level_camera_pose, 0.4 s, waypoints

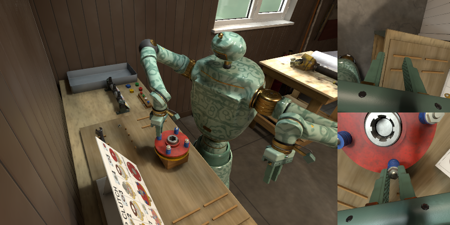R -11 666 705, 1 100 0, -31 0 -95, 16. L 405 612 427, -10 94 -33, -88 -24 -42, 32. Base. Camera 832, 3 61 79, 100 -5 0
R497666426501600500469500405016 L601653357490594467412476458032 B500500500

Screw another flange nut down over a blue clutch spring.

R497666426501600500469500405028
